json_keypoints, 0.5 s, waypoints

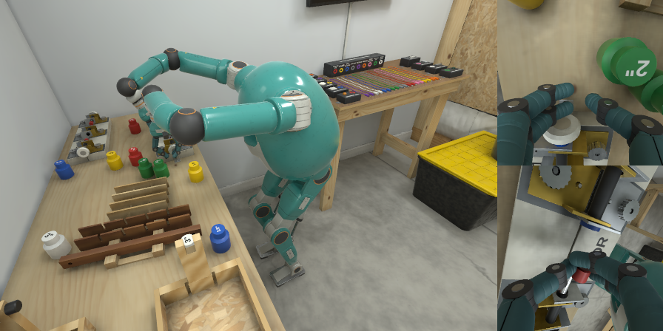R 444 -217 940, -42 1 -91, -83 -41 38, 1, tips 0 -11 145, 12 -3 140, -12 16 147. L 461 -37 924, 0 0 -100, 100 -1 0, 12, tips 0 14 144, 12 -15 146, -12 -14 146. Base. Camera 467 878 1443, -27 -77 -57, -92 38 -7
{"right": {"points": [494.5, -218.1, 1048.9, 452.8, -212.6, 936.1, 435.6, -220.9, 943.9], "thumb": [0.0, -11.3, 145.2], "index": [11.5, -2.8, 140.2], "middle": [-11.5, 15.8, 146.5]}, "left": {"points": [460.4, -37.4, 1044.1, 476.7, -37.5, 924.2, 445.1, -37.1, 924.1], "thumb": [0.0, 14.2, 144.1], "index": [11.5, -14.6, 145.8], "middle": [-11.5, -14.5, 145.9]}, "base": [0.0, 0.0, 0.000]}

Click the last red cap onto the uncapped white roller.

{"right": {"points": [496.0, -221.7, 1035.8, 454.4, -210.2, 923.4, 437.5, -217.9, 930.7], "thumb": [0.0, 4.8, 137.2], "index": [11.5, -4.2, 139.4], "middle": [-11.5, -12.2, 132.5]}, "left": {"points": [459.6, -41.3, 1043.9, 480.0, -42.7, 924.0, 440.2, -41.8, 923.8], "thumb": [0.0, 19.2, 145.7], "index": [11.5, -17.7, 147.0], "middle": [-11.5, -18.2, 147.2]}, "base": [-0.1, 0.2, 0.000]}
